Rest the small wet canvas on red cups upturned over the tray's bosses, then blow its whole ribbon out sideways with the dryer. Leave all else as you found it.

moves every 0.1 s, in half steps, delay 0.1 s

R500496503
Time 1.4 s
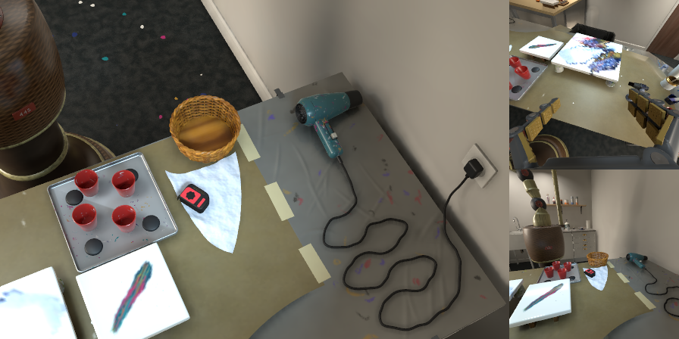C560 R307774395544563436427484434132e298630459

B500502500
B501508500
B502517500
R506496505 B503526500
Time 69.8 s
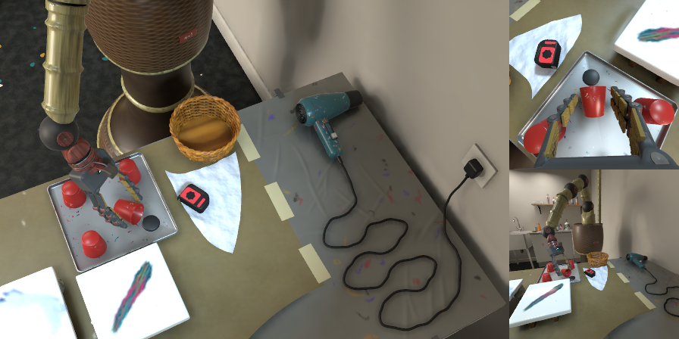C560 R437832413547585476454500411071e425695498

R498502504476500453500
R497500502482500464500e459552490
R500498503485502476500
hold
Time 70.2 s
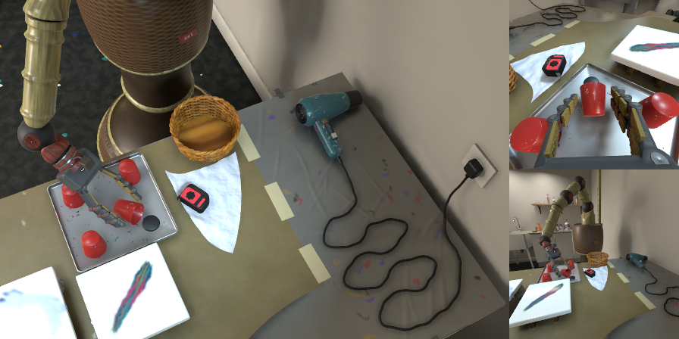C560 R436833413569564465454500411071e414706498

R502498506498500497500
hold
hold
R496498505
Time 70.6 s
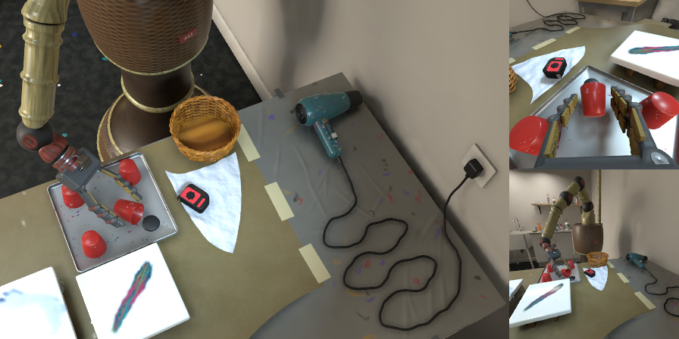C560 R436833413570561463454500411071e412708498

R494500509
hold
R498496504
R500496503
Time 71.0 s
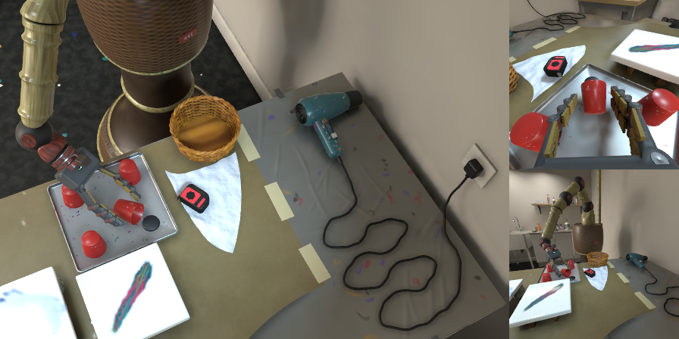C560 R436833414570561463454500411071e412708499

hold
R500496503500500500473
hold
hold
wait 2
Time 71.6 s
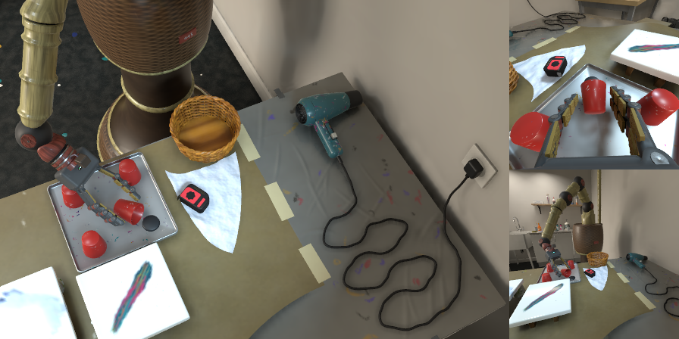C560 R435833414570561463454500411068e412708499

hold
hold
hold
hold
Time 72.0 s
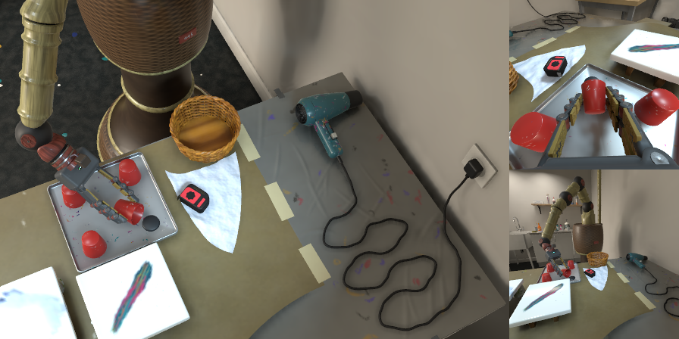C560 R435833414570561463454500411050e412708499

R501488502497498500500
R502480503494494502500
R504474502481482511500
R509474499465466520500
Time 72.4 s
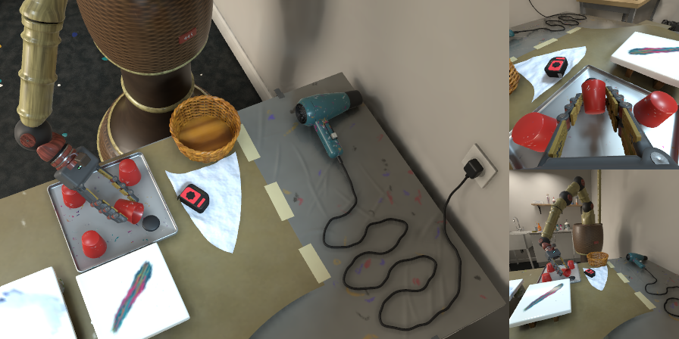C560 R436832414571560463456498410049e412707499

R512480496451450528500
R515488497440440533500
R515492497434434535500
R515492497432434536500
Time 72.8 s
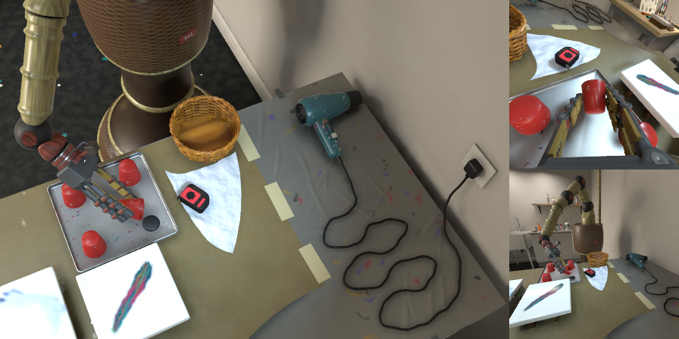C560 R438828413571562466492460409049e415706501

R515492497431434534500
R515490497431432534500
R518492497433430533500
R518492497433430530500
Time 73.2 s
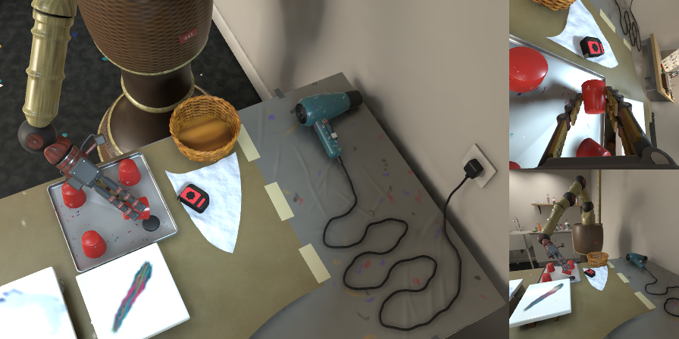C560 R441827412570564470545427449049e418709503

R517492496433430530500
R515490497433430530500
R517490496432430529500
R517490496431430527500
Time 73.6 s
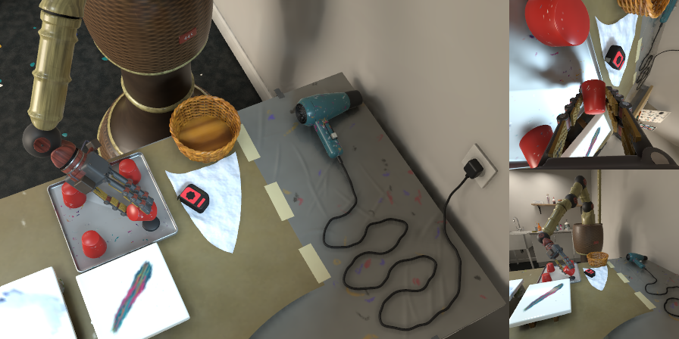C560 R444826411570567474571430510049e421712505

R517492496431428527500
R515490494434428528500
R515496497443436523500
R510502497454448518500
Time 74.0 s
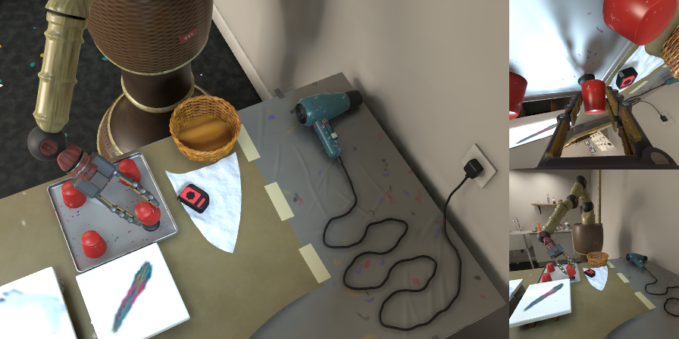C560 R448825409569569477553473580049e423714505

R507506500468468510500
R504506502483484504500
R502502503
Re490444448
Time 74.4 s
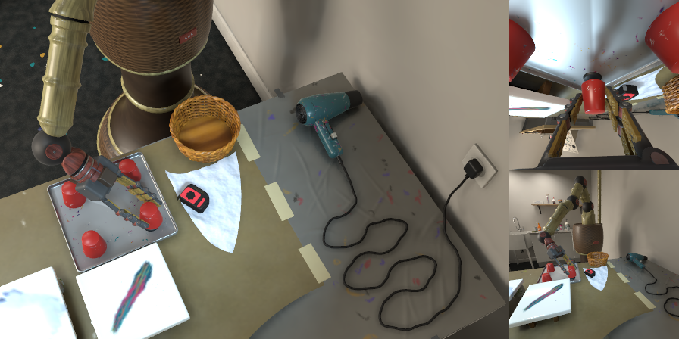C560 R450827408568570479531498595049e424715504

hold
hold
R500496503498500501500
hold
R500502500e498502487
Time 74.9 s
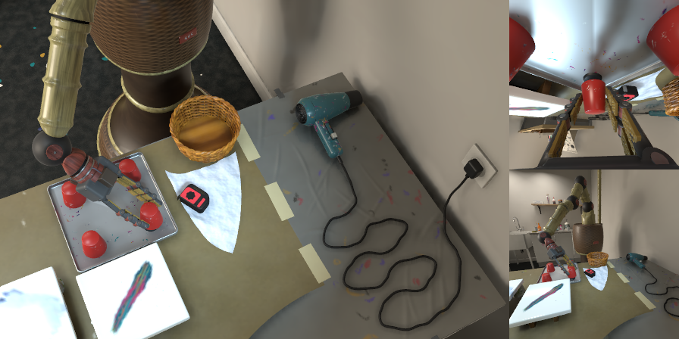C560 R450827408568570479530500595049e424716504

R500508500
R500516500
R498518501
R500514503
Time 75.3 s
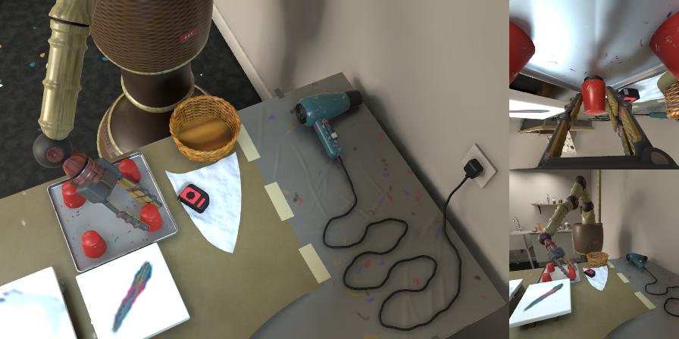C560 R450829408568570479530500595049e424716502

R500508503
Re495486472
hold
hold
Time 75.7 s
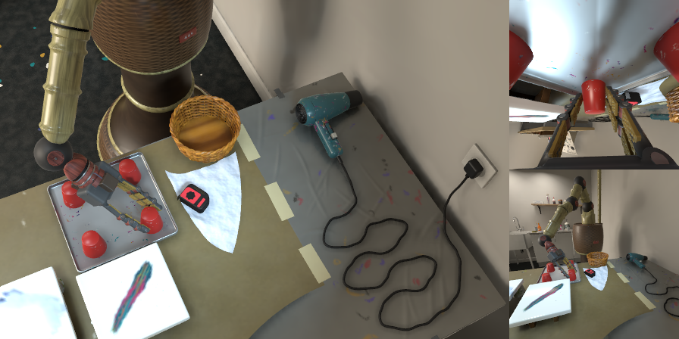C560 R450832408569570479530500595049e423718501

R500500503501500502517
hold
hold
hold
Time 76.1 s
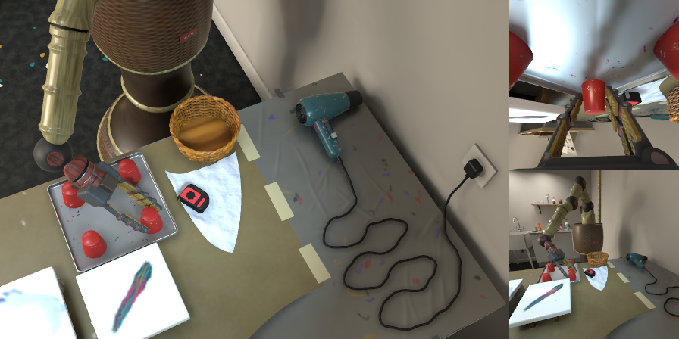C560 R450832407569570479530499595049e423718501

hold
hold
hold
hold
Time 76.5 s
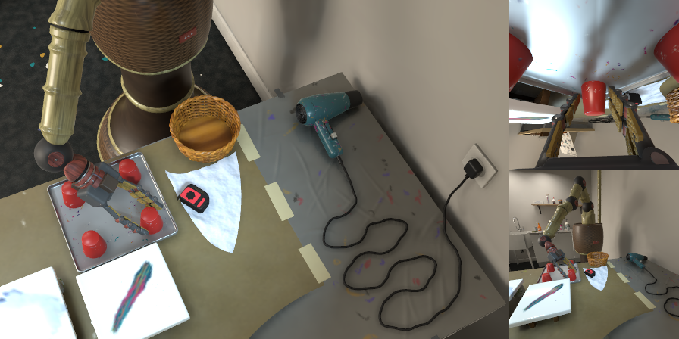C560 R450833407568570479530499595065e423718501

R501494504
R498486504
R492474506
R485456506
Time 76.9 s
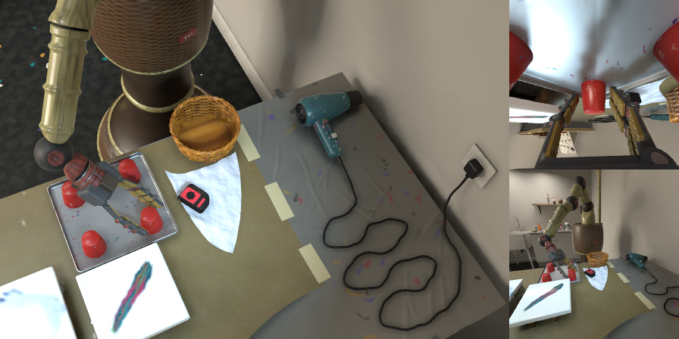C560 R449832408568570479530499595066e423717501

R481436508
R483414507
R489398505
R495384503500498500500
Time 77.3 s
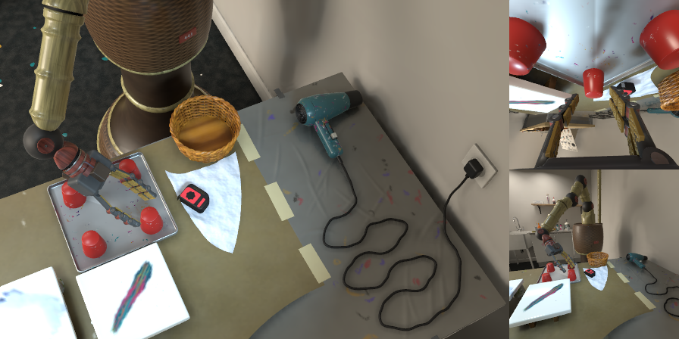C560 R446819409568570478531500595066e423708505

R501378502
R505384507
R502388503
R501414504
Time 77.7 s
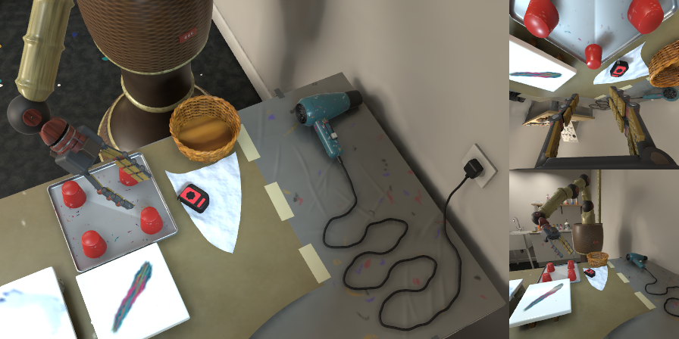C560 R445794409568570478530500595066e424691510

R501442502
R501472502
hold
hold
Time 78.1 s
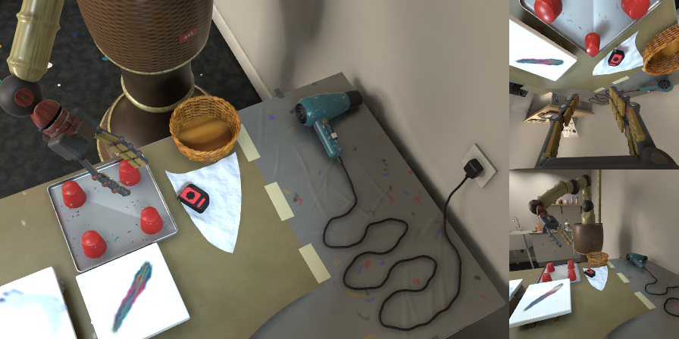C560 R445782409568570479530500595066e425684513

hold
R501496502
R505498497500504500500
R509500489501508502500
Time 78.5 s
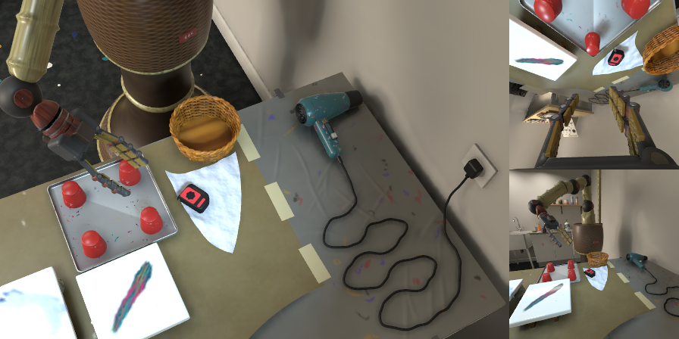C560 R446782408568570479530499595066e425684512

R513504481502510503500
R516506471502514503500
R520508466502518503500
R525510463502522503500
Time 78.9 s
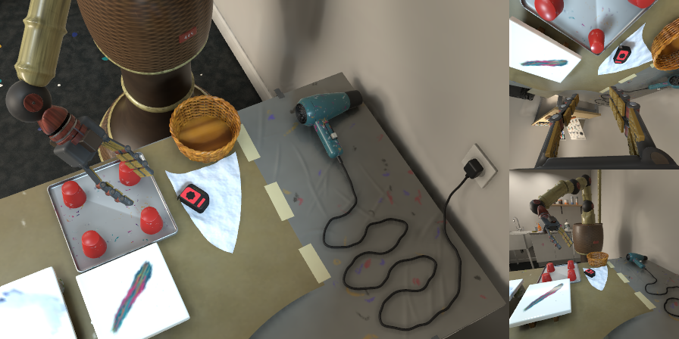C560 R448783404565572475537498593066e426685511

R529510457503524505500
R536514454503528505500
R542516455503530505500
R547518456503534505500
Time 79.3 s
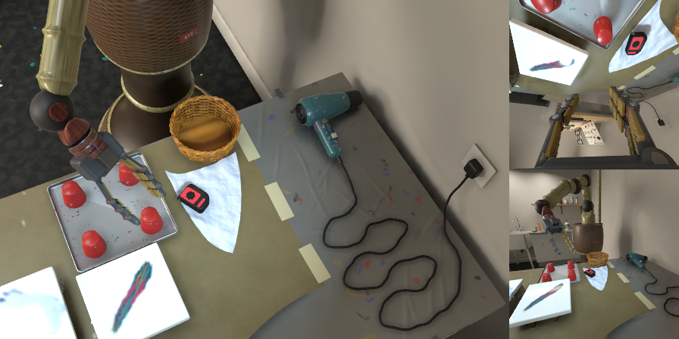C560 R456788393556575466555497583066e431685508

R551516454503536505500
R556516458502538503500
R560512457500540503500
R564510459496542501500
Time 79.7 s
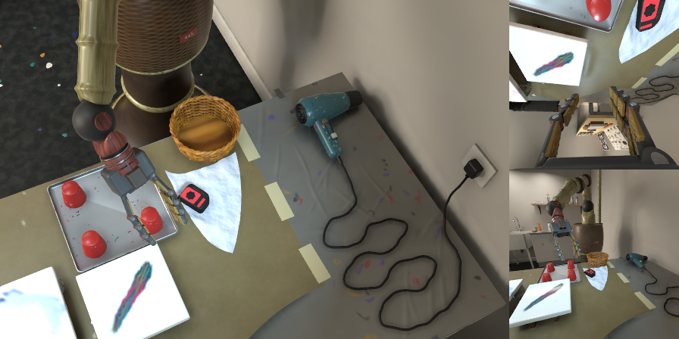C560 R465792383545578456573496568066e438685505

R566504462494544499500
R570500470492546496500
R573490472487546495500
R575488481484546492500
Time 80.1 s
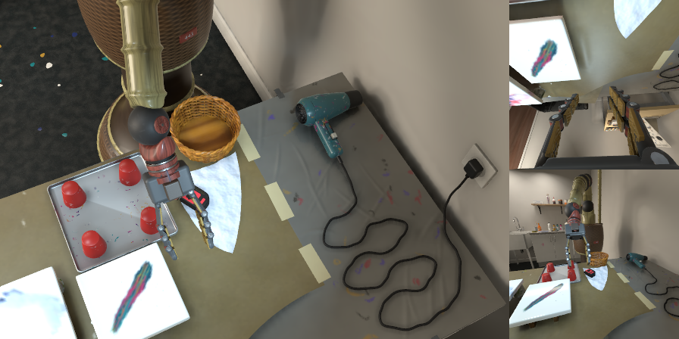C560 R481794373526575440593497537066e450682502

R578478486482546488500
R580472495478544486500
R581464503474542484500
R582456515470540479500
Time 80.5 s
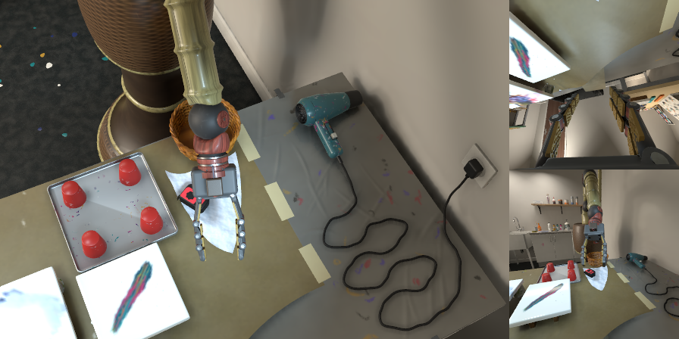C560 R498790370509564424600492505066e464676498

R582446522468538476500
R580444529466536473500
R566450527467542467500
R528468512470550462500
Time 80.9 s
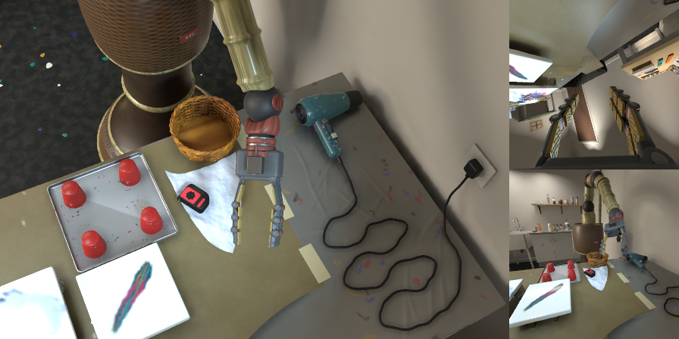C560 R516779374494543410594472481066e478679504

R484486492478552462500
R454498477479550461500
R444494474477550460500
R440494481473548463500
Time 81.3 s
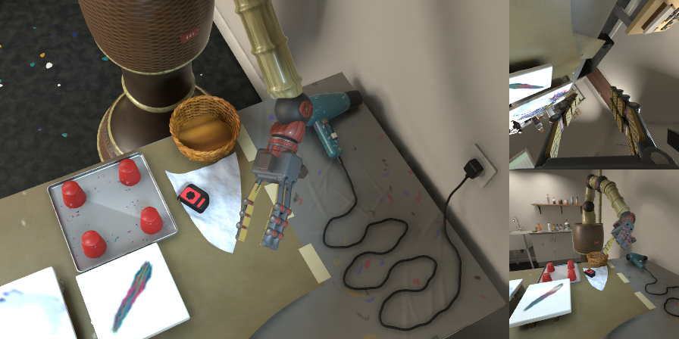C560 R512777371470532410568442456066e486687503

R443494489470544465500
R445498495470542468500
R448500500469540470500
R454500504470538475500
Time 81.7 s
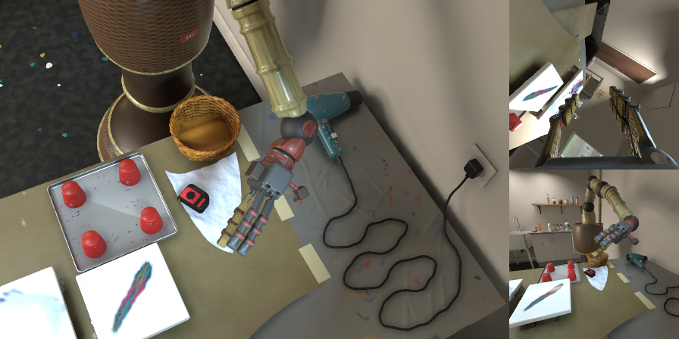C560 R501776369448524418534418454066e489697498

R455502510471534477500
R460504513472532478500
R463504517474530481500
R468504518475526486500
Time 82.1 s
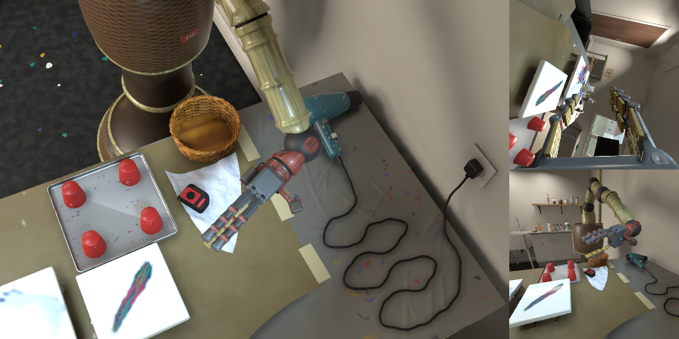C560 R492778370432518429508406468066e490707495

R473504517477524489500
R476504517480520490500
R480500517483518490500
R484500516485514493500
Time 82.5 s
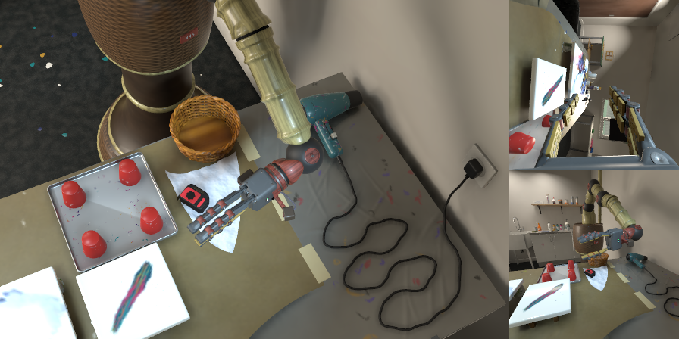C560 R487779373423515438496402481066e491714492

R488500514487512495500
R491500511490508497500
R494498509493506497500
hold
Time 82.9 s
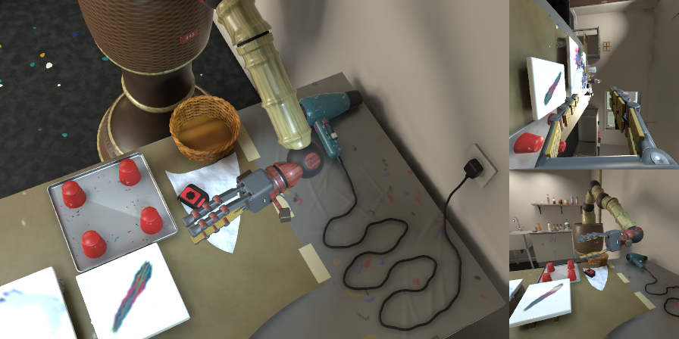C560 R484780376418512444490401492066e492718492

hold
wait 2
R497496502
R496494505
R496494505
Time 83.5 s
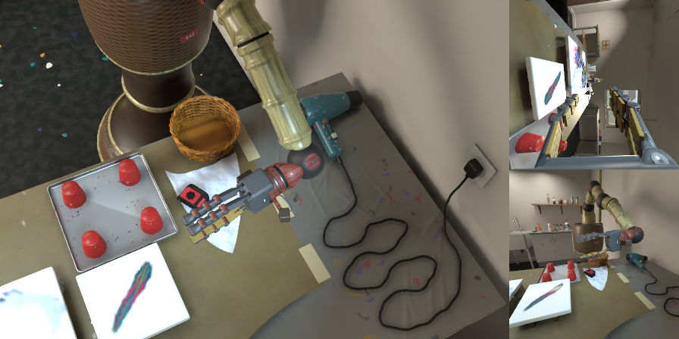C560 R484780376418512445490401493066e492718491

Re529448457
hold
hold
R498512501e510516486
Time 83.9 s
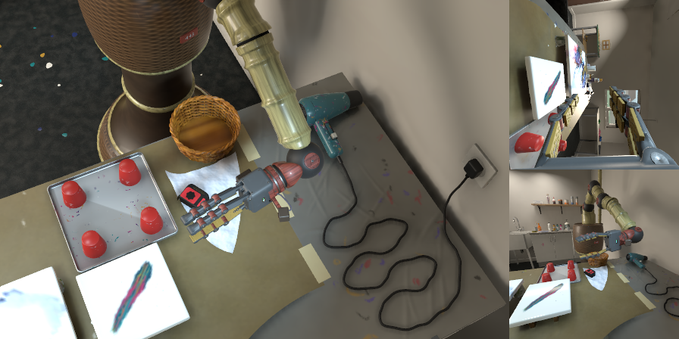C560 R483780376418512445490401493066e491718492

R496534501e514522478
R492566499
R489590495
R489606495
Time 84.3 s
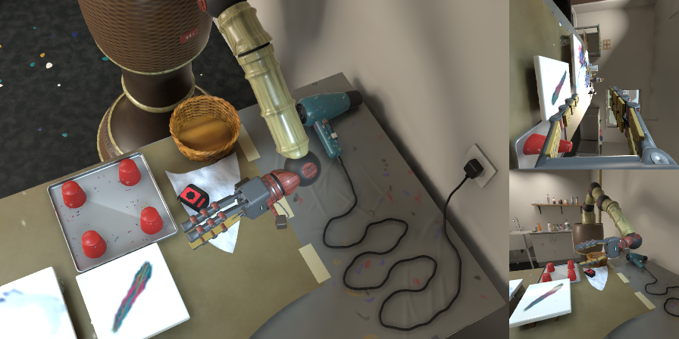C560 R482791376417512445490401493066e493722489

R489608495
R488606497
R489596498
R490572500
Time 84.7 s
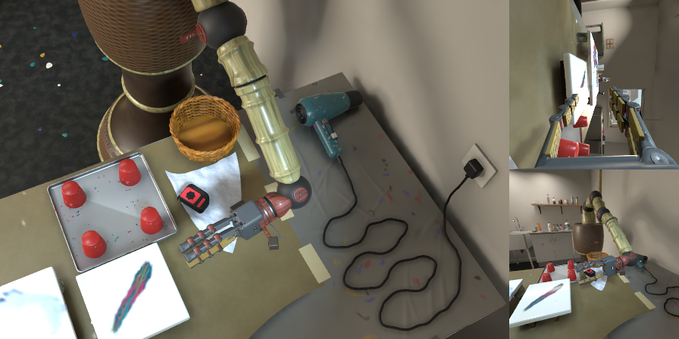C560 R480815374417512446490401493066e493743486

R494546502
R497518502
R498502504
R500494503500500500500
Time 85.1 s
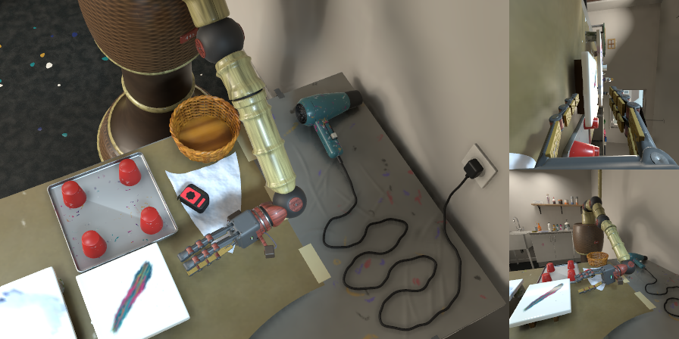C560 R479824374417512445490401493066e492755486

Re519472474
hold
R498494504
hold
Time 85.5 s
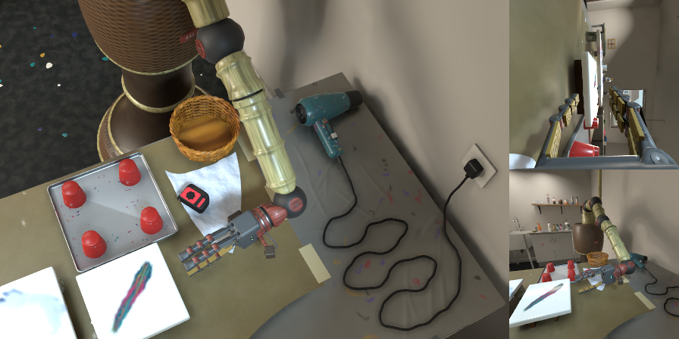C560 R479824373417512445490401493066e492756486

R498494504500500500471
hold
hold
hold
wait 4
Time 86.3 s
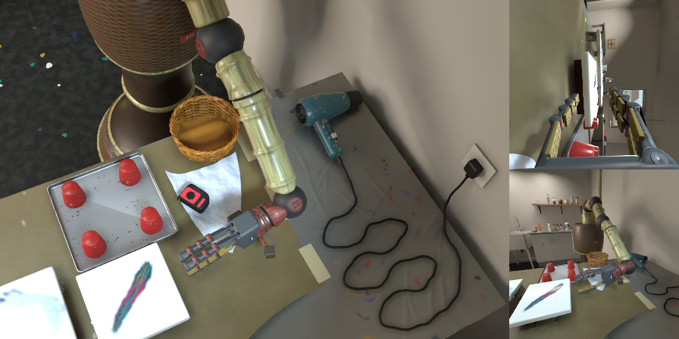C560 R479824373417512445490401493066e492756486

hold
hold
hold
hold
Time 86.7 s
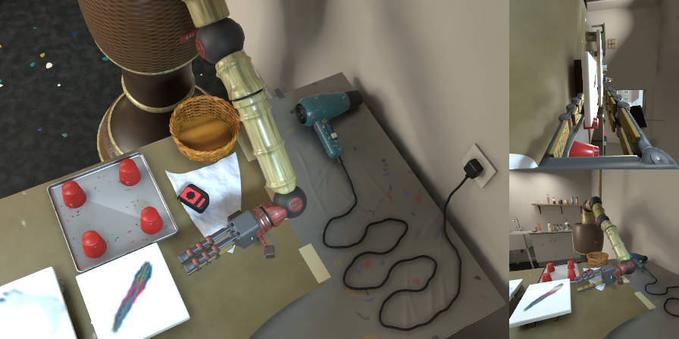C560 R479824373417512445490401493040e492755486

R498496504
R493504500e501512494
R483514497
R473522490499500498500
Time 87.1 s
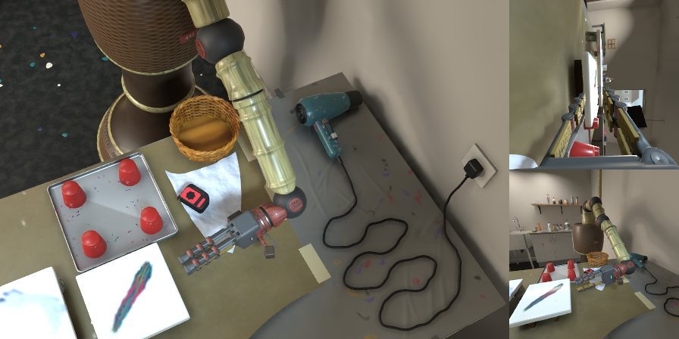C560 R479825373417512445490401493037e492755485

R467522484
R462514481
R458502479500498500500
R466492480
